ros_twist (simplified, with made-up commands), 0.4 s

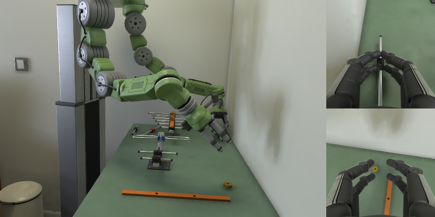R 606 -333 176, 64 30 -71, 42 -91 0, 26, tips 18 -21 147, 18 21 147, -18 21 146, -18 -21 147. L 563 220 55, 16 -67 -72, -97 -23 -1, 0, tips 18 6 147, 18 -7 147, -18 -15 147, -18 15 147. Base. Camera 651 -1152 444, -28 94 -20, 96 29 4

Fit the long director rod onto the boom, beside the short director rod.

right_twist: {linear: {x: 0.000, y: 0.000, z: 0.000}, angular: {x: 0.00, y: 0.00, z: 0.00}}
right_gripper: {position: 0.026}
right_thumb: {thumb_x: 0.000, thumb_y: 0.000, thumb_z: 0.000}
right_index: {index_x: 0.000, index_y: 0.000, index_z: 0.000}
right_middle: {middle_x: 0.000, middle_y: 0.000, middle_z: 0.000}
right_ring: {ring_x: 0.000, ring_y: 0.000, ring_z: 0.000}
left_twist: {linear: {x: 0.001, y: 0.000, z: 0.180}, angular: {x: 0.00, y: 0.00, z: 0.00}}
left_gripper: {position: 0.000}
left_thumb: {thumb_x: 0.000, thumb_y: 0.000, thumb_z: 0.000}
left_index: {index_x: 0.000, index_y: 0.000, index_z: 0.000}
left_middle: {middle_x: 0.000, middle_y: 0.000, middle_z: 0.000}
left_ring: {ring_x: 0.000, ring_y: 0.000, ring_z: 0.000}
cmd_vel: {linear: {x: 0.000, y: 0.000}, angular: {z: 0.000}}
